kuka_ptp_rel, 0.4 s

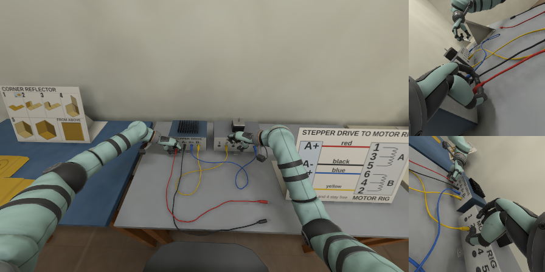R joints 28 17 -7 100 75 -86 -4, 523 -113 117, 19 23 -96, 59 75 29, 14, tips 14 21 91, 14 58 92, 5 37 62. L joints 51 41 -50 58 140 -72 -62, 538 159 38, 0 -30 -95, -12 95 -29, 2, tips 18 -28 90, 19 -47 91, 6 -38 53. Torso joints 317. Base. Camera 106 4 599, 70 3 -71, 4 -100 0

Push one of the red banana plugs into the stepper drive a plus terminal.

L: PTP_REL {A1 -0.09, A2 -0.05, A3 0.07, A4 0.09, A5 -0.67, A6 1.32, A7 0.52}
L: GRIP(0.1)
